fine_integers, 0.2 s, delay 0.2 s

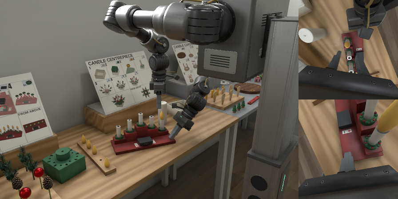R 326 54 812, 29 55 -78, 88 -48 0, 0. L 405 57 964, 1 0 -100, -64 77 -1, 44. Base. Camera -339 942 1432, 63 -69 -36, -74 -67 -2
32557,5405,81156,-23086,-13696,-8009,0,40482,5738,96370,-10627,29520,-70,4351,0,0,0

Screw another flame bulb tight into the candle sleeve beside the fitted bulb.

32573,5378,80745,-23143,-13743,-7921,10,43591,14339,96619,-19398,24679,27,4351,-3,2,0
